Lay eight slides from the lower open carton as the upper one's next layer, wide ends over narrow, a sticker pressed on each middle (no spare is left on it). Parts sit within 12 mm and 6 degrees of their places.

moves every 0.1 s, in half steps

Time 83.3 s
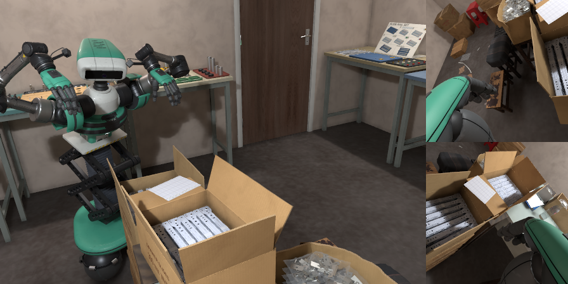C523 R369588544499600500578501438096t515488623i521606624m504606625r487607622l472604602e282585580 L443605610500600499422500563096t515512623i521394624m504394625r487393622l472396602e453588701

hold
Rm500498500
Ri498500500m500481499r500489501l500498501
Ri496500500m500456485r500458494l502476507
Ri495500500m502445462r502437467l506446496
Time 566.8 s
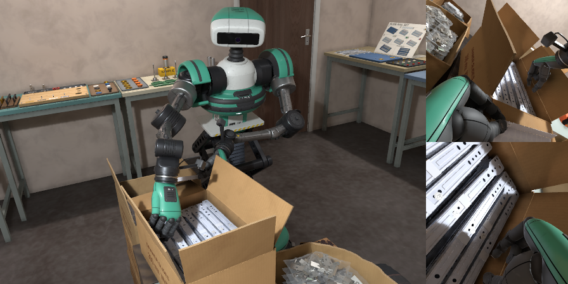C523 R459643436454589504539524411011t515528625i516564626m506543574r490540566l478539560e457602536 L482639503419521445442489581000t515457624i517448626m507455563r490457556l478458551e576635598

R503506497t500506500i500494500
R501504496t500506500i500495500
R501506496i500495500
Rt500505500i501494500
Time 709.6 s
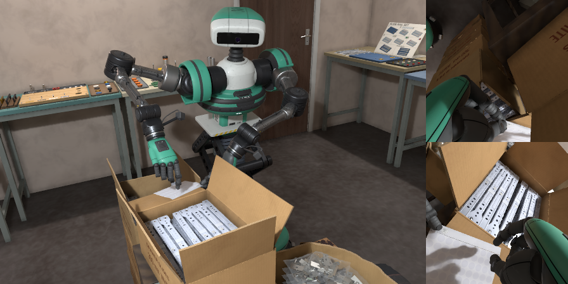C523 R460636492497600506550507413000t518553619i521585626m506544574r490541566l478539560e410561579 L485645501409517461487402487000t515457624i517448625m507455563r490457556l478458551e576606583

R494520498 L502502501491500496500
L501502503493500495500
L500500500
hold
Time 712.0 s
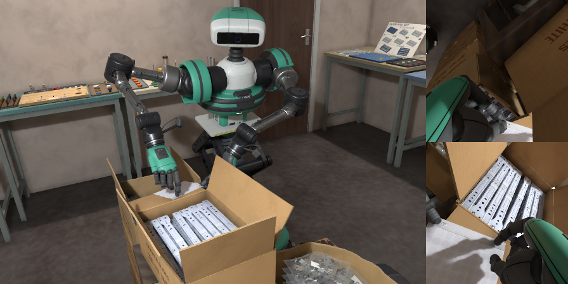C523 R460642491497600506549507413000t518553619i520586625m506544574r490541566l478539560e409563578 L485646501410518461484402492000t515457624i517448625m507455563r490457556l478458551e577606583

Lt503480491i504520491
Ri502498500 Lt501493498i501507498
Lt500501500i500499500
Ri500501500 Lt500502500
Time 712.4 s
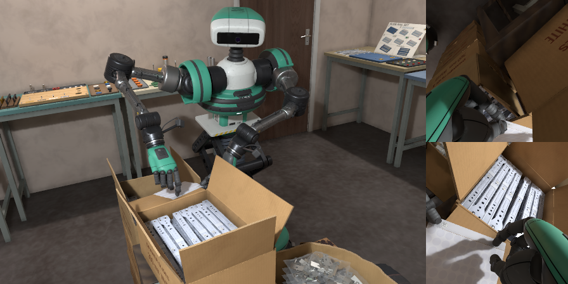C523 R460642491496600506549507413000t518553619i522584626m506544574r490541566l478539560e409563578 L485646501410518461484402492000t515458624i516446626m507455563r490457556l478458551e577606583

Ri499502500 Li500499499
Lt500502500i500498500
Ri498503500 Lt500506500i499495500m500500502r500501501l500501501
Lt500509500i499492500m500500504r500501502
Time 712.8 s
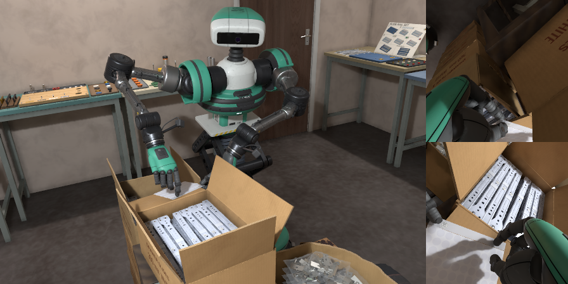C523 R460642491496600506549507413000t518553619i521585626m506544574r490541566l478539560e409563578 L485646501410518461484402492000t515461624i516444626m507455563r490457556l478459551e577606583

Ri498503499 Lt500507500m500501504r500502506l501502505
Li499496500m500501507r500501504l501501504
Ri501501499 Li500499500m500500504
Ri502499500 Lm499499504r500502503l501501503
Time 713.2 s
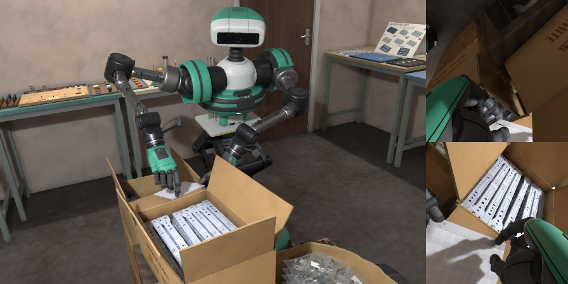C523 R460642491496600506549507413000t518553619i520587625m506544574r490541566l478539560e409563578 L485646501410518461484402492006t515468624i515438625m507456571r490459561l478460555e577606583

R499498502i502498501 Lm500500502r500502503
L503498503m500500502r500501503l501501503
L504498506m500500502
L508500507m500500502r500499501
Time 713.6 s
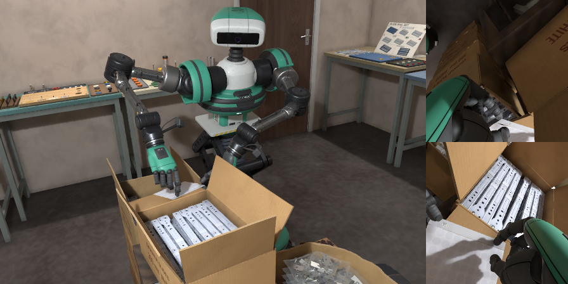C523 R459642491496600506549507413000t518553619i521586626m506544574r490541566l478539560e409563578 L485646501410518461484402492006t515468624i516438625m506456573r490461564l479462559e578606584

L511500511r500499501l500499501
L513498512r500499501
L513496512
L510494508r500500501
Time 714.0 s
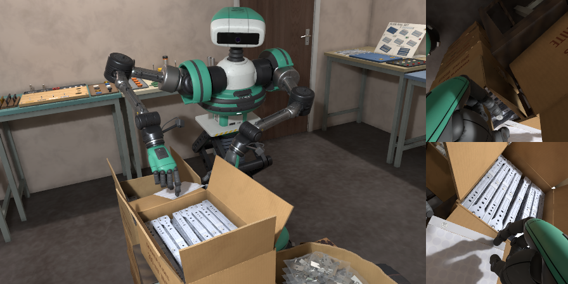C523 R460642491496600506549507413000t518553619i521586626m506544574r490541566l478539560e409563578 L488645503410518460484402492006t515468624i516438625m507456574r490460565l479461559e582606584

L506494507
hold
L502498501
hold
hold
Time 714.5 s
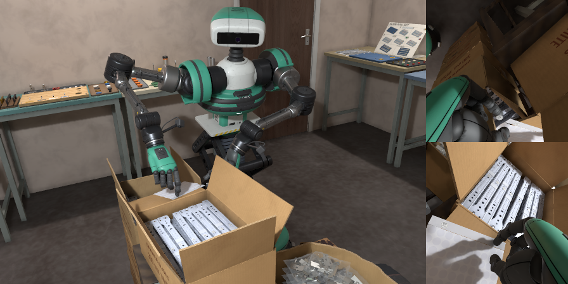C523 R460642491496600506549507413000t518553619i521586626m506544574r490541566l478539560e409563578 L489645504410518461484402492006t515468624i516438625m507456574r490460566l479461559e584605584

R500500500 L496498499
R500502500 L491496496
L489496496
Ri499500500 L491498494
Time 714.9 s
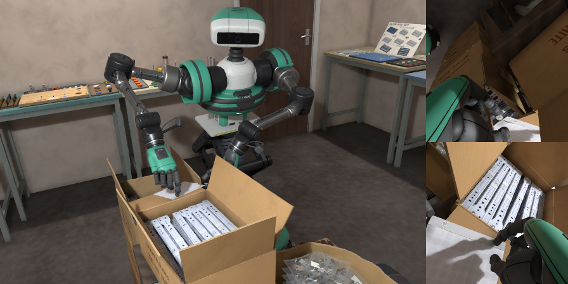C523 R460642491497600506549507413000t518553619i521585626m506544574r490541566l478539560e409563578 L487644503410518461484402492006t515468624i516438625m507456574r490460566l479461559e582605584

L494498493
L495500496
Ri499500499 L496500499
Ri499501499
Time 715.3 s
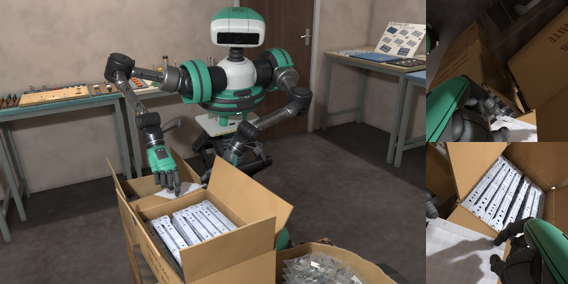C523 R459643491497600506549507413000t518553619i520585625m506544574r490541566l478539560e409563578 L486644502410518461484402492006t515468624i516438625m507456574r490460566l479461559e580605584

Ri500501499
Ri501501500 L500498500
Ri501499501
L498498499
Ri501498501 L497498497
L497498497
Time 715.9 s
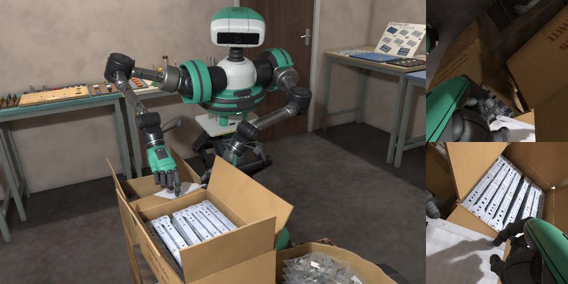C523 R460642491497600506549507413000t518553619i521584626m506544574r490541566l478539560e409563578 L486644502410518461484402492006t515468624i516438625m507456574r490460566l479461559e579605584

Ri501500500 L495500496
Ri500502500 L495500496
Ri499504500 L495498496
Ri499505499 L495498496
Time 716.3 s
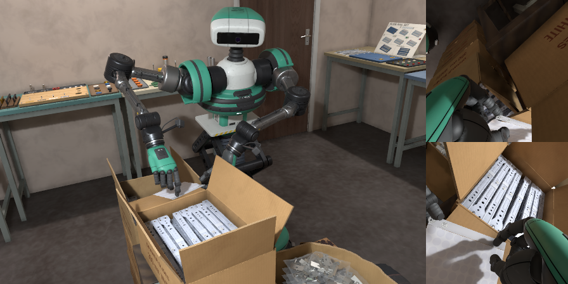C523 R460642491497600506549507413000t518553619i521585626m506544574r490541566l478539560e409563578 L485644501410518461484402492006t515468624i516437625m507456574r490460566l479461559e578605583

Ri498505499 L495498496i499501500
L497500497
Ri499502500
Ri501499501
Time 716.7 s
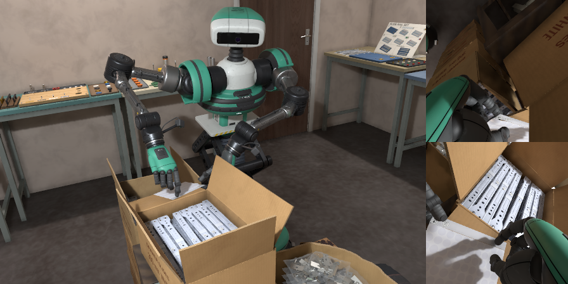C523 R460642491497600506550507413000t518553619i520587625m506544574r490541566l478539560e409563578 L484644500410518461484402492006t515468624i515438626m507456574r490460566l479461559e576605583

Ri502497501
hold
Ri502496500 Li500502499
hold
L500500500
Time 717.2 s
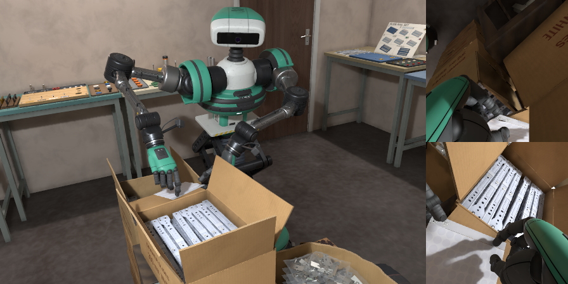C523 R460642491497600506549507413000t518553619i522583626m506544574r490541566l478539560e409563578 L484644500410518461484402492005t515468624i515439625m507456574r490460566l479461559e577605583

Ri499501500 L500502500
Ri498504500 L500504500
Ri498506500 L500506500i499500500
Ri498506499 L500506500
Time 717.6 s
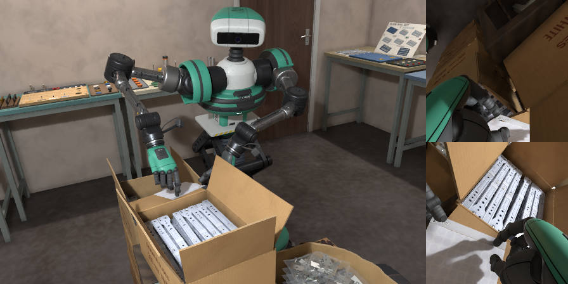C523 R460642491497600506549507413000t518553619i521585626m506544574r490541566l478539560e409563578 L484645500410518461484402492005t515468624i515439625m507456574r490460566l479461559e576606583

Ri498505499 L500506500i499499500
Ri499503499 L500506500i500499500
Ri501500500
Ri502497501
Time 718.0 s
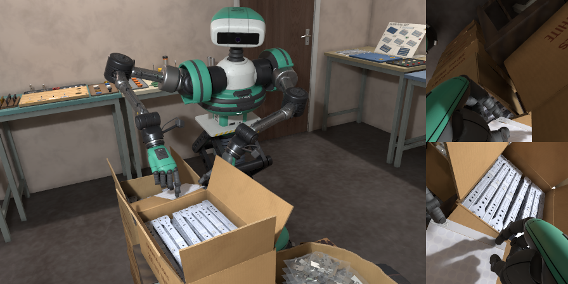C523 R459642491496600506549507413000t518553619i519589625m506544574r490541566l478539560e409563578 L484646500410518461484402492005t515468624i516440625m507456574r490460566l479461559e576606584

Ri502497501 Li500499501
Ri502497501
Ri501498500
Ri500499500 L499502502
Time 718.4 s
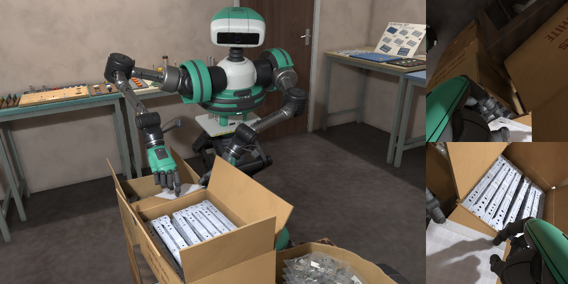C523 R460642491496600506549507413000t518552619i522585626m506544574r490541566l478539560e409563578 L484646500410518461484402492005t515468624i516440625m507456574r490460566l479461559e576606584

Ri499500500 L497504503
L495506502
L490502498
L486500497
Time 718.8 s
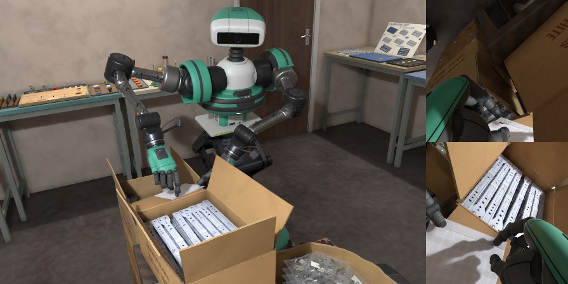C523 R460643491496600506549507413000t518553619i521585626m506544574r490541566l478539560e409563578 L483647500410518461484402492005t515468624i516439626m507456574r490460566l479461559e575607584

L487500495
L490500494
L491498496
L494498498
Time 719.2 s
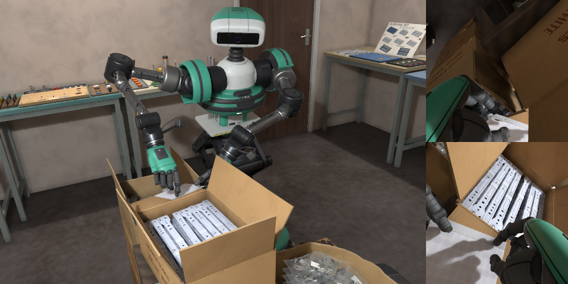C523 R459643491496600506549507413000t518553619i521585626m506544574r490541566l478539560e409563578 L480647499410518461484402492005t515468624i516439626m507456574r490460566l479461559e571606583

L498498499
hold
hold
L500496500
R500498500 L500494500
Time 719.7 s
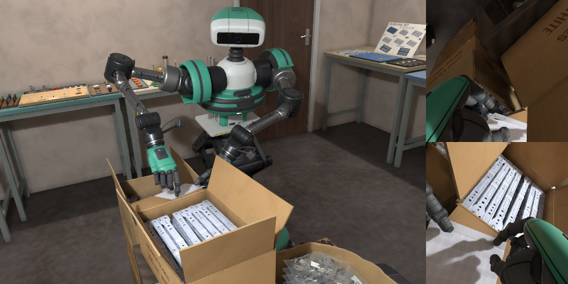C523 R459643491496600506549507413000t518553619i521585626m506544574r490541566l478539560e409563578 L480646499410518461484402492005t515468624i516439626m507456574r490460566l479461559e571606583

R500496500 L499492502
L499492502
R500496500 L499492502
R502496501 L499492502
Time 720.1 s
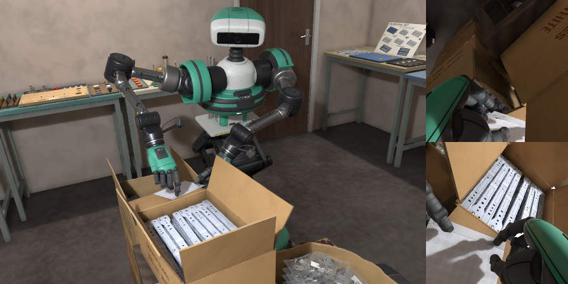C523 R459642491496600506549507413000t518553619i521585626m506544574r490541566l478539560e409563578 L480645499410518461484402492006t515468624i516438626m507456574r490460566l479461559e571606583

R502494501 L500492500
R499496502 L500492500
R499496502 L500492500i499501499
L500492500
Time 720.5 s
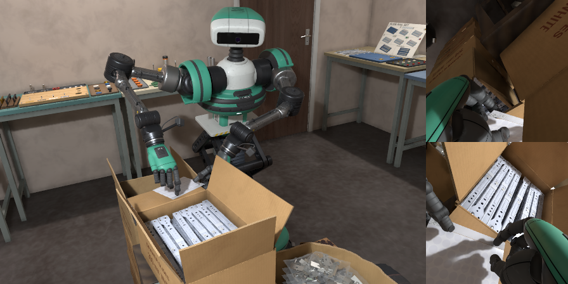C523 R459641491496600506549507413000t518553619i521585626m506544574r490541566l478539560e409563578 L480644499410518461484402492006t515468624i515437626m507456574r490460566l479461559e571605583

Li500502499
R500498500
hold
hold
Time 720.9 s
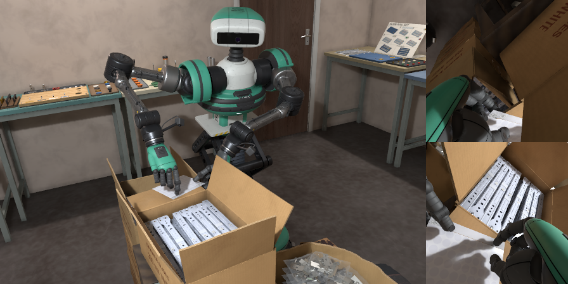C523 R459641491496600506549507413000t518553619i521585626m506544574r490541566l478539560e409563578 L480643499410518461484402492006t515468624i515438625m507456574r490460566l479461559e571605583

L501498503i500503499
R500498500 L501496503
R502496501
L500496500i500502500
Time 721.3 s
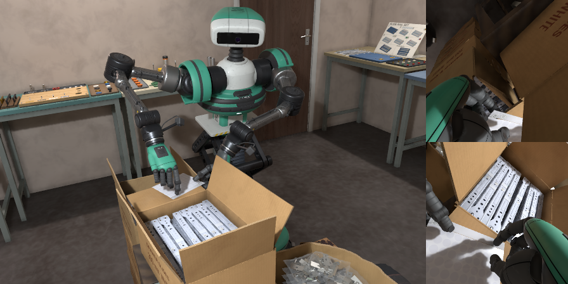C523 R460641491496600506549507413000t518553619i521585626m506544574r490541566l478539560e409563578 L480643500410518461484402492005t515468624i515439625m507456574r490460566l479461559e572605583

hold
hold
L502502501
L504506501
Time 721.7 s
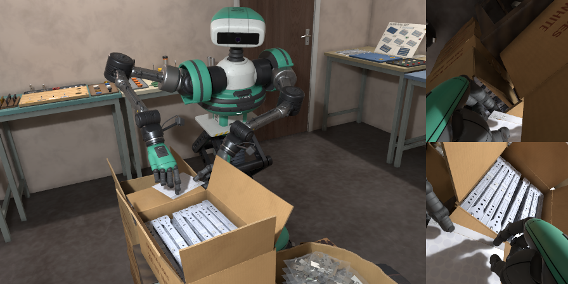C523 R460641491496600506549507413000t518553619i521585626m506544574r490541566l478539560e409562578 L480643500410518461484402492005t515468624i515439625m507456574r490460566l479461559e572605583

L504508501
L503508503i500499500
hold
L502502501
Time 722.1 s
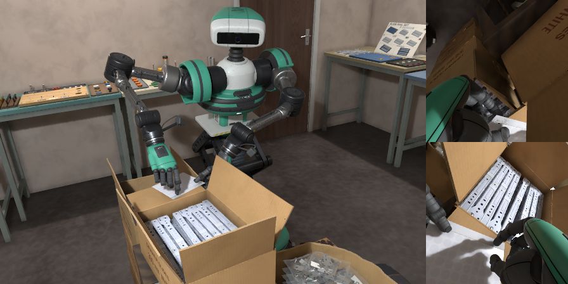C523 R460641491496600506549507413000t518553619i521585626m506544574r490541566l478539560e409562578 L481644500410518461484402492005t515468624i516439625m507456574r490460566l479461559e572606583

hold
hold
R500472500t498483505i494489500 L509498506t500503500i499496500e515494500
R497446501t497467506 L517498511t500509500i499491500e530494501
R488428508i496491500 L526498517t500510500i499490500
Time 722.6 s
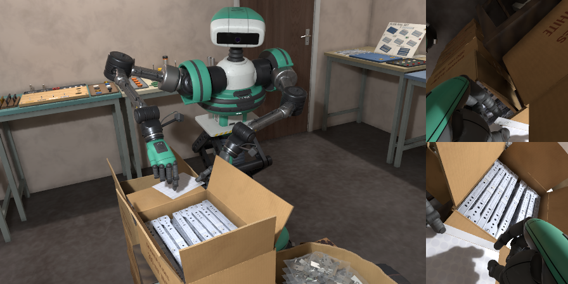C523 R459635491496600506549507413007t516538623i516577626m506544574r490541566l478539560e409561580 L482644501410518461484402492010t515471624i515436625m507456574r490460566l479461559e575605583

R475424514 L530498523i500493500
R455422521 L533496524
R439422527 L534490527
R432420531 L536474529
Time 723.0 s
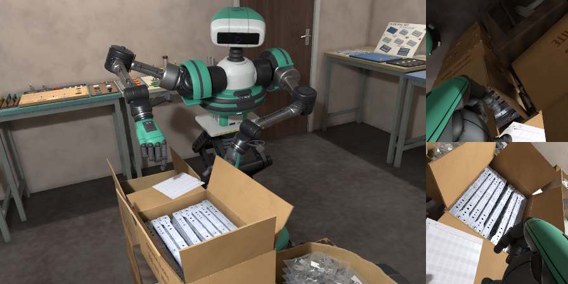C523 R451619495496600505549506413024t515520625i515574626m506544574r490541566l478539560e408556590 L489644506410518460484402492020t515478624i515429625m507456574r490460566l479461559e586605585

R432422531 L537456530
R441432528e498490542 L536444529e552470510
R453448520e501492530 L531442525e544468509
R472470510e500496515 L521450517
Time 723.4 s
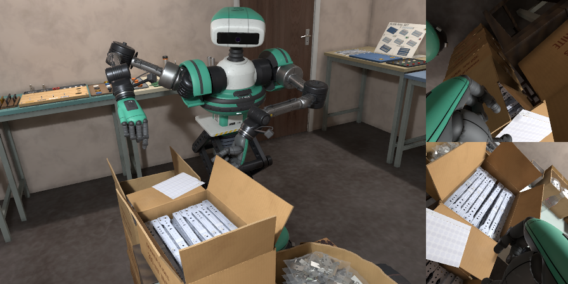C523 R439605501496600505549506413024t515520625i515574626m506544574r490541566l478539560e407555600 L497633512410518460484402492021t515478624i515429625m507456574r490460566l479461559e597600587

L513464512
L507482505
L502494501
hold
